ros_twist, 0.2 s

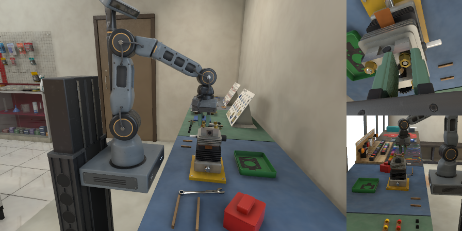R 381 62 232, 0 -1 -100, -99 14 0, 20. Base. Camera 382 -715 456, -16 96 -25, 99 17 1

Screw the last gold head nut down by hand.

twist: {linear: {x: -0.001, y: -0.001, z: -0.003}, angular: {x: 0.01, y: 0.02, z: 2.18}}
gripper: {position: 0.021}
cmd_vel: {linear: {x: 0.000, y: 0.000}, angular: {z: 0.00}}
